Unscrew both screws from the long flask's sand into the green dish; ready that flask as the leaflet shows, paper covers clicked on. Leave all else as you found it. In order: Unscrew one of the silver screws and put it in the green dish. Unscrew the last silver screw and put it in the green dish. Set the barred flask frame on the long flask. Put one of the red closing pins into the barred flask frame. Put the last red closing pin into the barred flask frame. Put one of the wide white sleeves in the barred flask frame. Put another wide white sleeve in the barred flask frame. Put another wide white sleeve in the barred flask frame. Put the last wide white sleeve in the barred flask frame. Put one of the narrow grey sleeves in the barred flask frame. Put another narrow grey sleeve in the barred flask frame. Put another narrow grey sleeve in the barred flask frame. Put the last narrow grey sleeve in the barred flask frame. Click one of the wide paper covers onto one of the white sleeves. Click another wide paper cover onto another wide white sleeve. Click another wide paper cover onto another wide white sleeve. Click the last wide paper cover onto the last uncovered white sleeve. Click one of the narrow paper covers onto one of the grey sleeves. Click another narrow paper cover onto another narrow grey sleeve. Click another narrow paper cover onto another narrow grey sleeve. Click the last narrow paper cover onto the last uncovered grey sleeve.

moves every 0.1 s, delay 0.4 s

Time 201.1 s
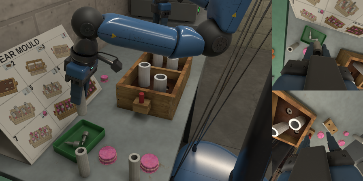C534 R527593521498600500463499593059e602557498 L457598388476597506528501596030e549555394

R506513553501512500500 L527490543501501500500
R506512553501512500500 L528490543501501500500
R506512552501512500500 L528491543500502500500
R506512552501512500500 L527493543
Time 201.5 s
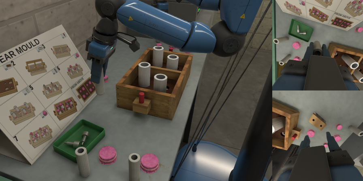C534 R530599543500600499482501598059e597556504 L469592407477597507530501595030e559557397

R505512552501512500500 L527494543501501499500
R505512551501512500500 L527495544501501499500
R505511548501512500500 L528497544501502500500
R504508537500509500500 L528500544
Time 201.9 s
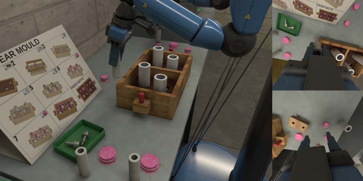C534 R532604567499600499500501600059e591554513 L482587426477597507532501595030e566557397

R503505525500506500500 L528503544
R502503513501503500500 L527507543500502499500
L526512542
L525520540501501500500
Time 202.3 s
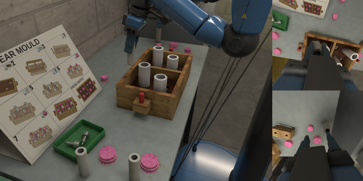C534 R535609589500600500519500598059e585549526 L494585445477597508533500594030e568557397

L522528535501501500500
L517536528
L512540520501501499500
L506534510
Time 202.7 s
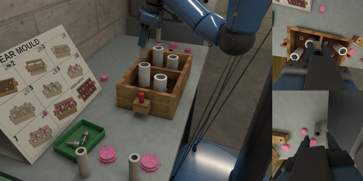C534 R536611596500600500524500597059e583546532 L506588464477597508535501594030e566557400

L502524504501501500500
L501513501
hold
hold
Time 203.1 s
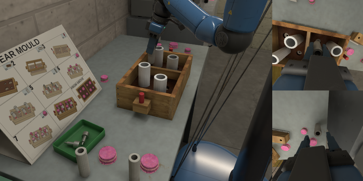C534 R536611596500600500524500597059e583546531 L514603477477597508536500593030e566557402

hold
L500502500500500499500
L500505500
L499509500
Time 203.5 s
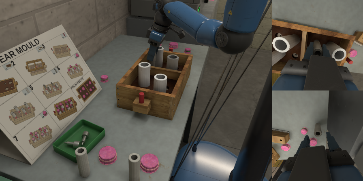C534 R535611596500600500524500597059e583546531 L515610477477597509537500593030e566557402

L500512500
L501513499
L500512499
L500507500
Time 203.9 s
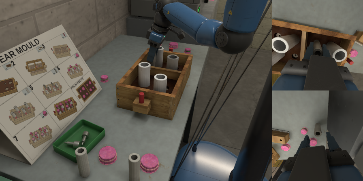C534 R535611596500600500524500597059e583546531 L515611478478597509537499593030e566557402

hold
hold
hold
L500500500
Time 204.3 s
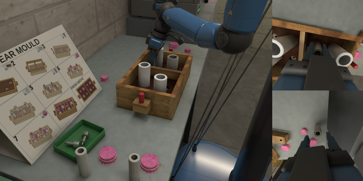C534 R535611596500600500524500597059e583546531 L515617477478597509537499593030e566557402

hold
hold
hold
L500500500500500500517
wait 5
L500496500
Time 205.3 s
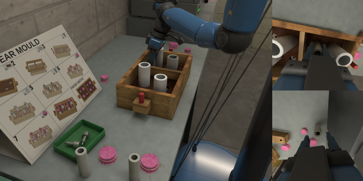C534 R536611596500600500524500597059e583546531 L515617478478597509537499593030e566557402

L501486499
L500474497499500499500
L497461491
L493457483499500498500
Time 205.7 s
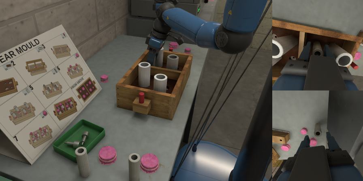C534 R535611596500600500524500597059e583546531 L515617478478597509537499593047e566557402

L488463470
L483474460499500498500
L480487453499500498500
L479498450499500498500
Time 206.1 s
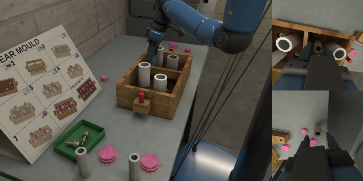C534 R535611596500600500524500597059e583546531 L514605476479597509537500593047e566557402

L480504450498500497500
L479507450
L479509451498500498500
L479509450498499498500
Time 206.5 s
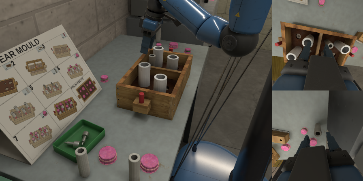C534 R535611596500600500524500597059e583546531 L507594460482598508537499593047e568557397

L479509450498499498500
L479509450498500498500
L479509450499500498500
L479509450499500498500
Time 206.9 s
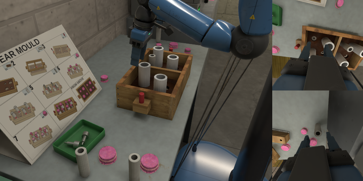C534 R535611596499600500524500597059e583546531 L498596438486599506537499593047e573557394

L479509450498500498500
L479509449498500498500
L479508449498500498500
L479508450498500498500
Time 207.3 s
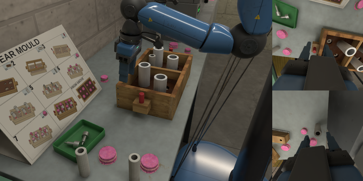C534 R536611596499600500524500597059e583546531 L489600416490599505537499593047e571557396

L479509450498500498500
L479509450498499498500
L479508449498499498500
L479508450498500498500
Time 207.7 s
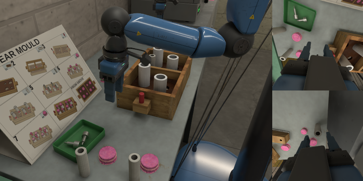C534 R536611596500600500524500597059e583546531 L480604394493600504537499593047e562557396

L480508451498500498500
L482507456498500498500
L486505467
L491502479
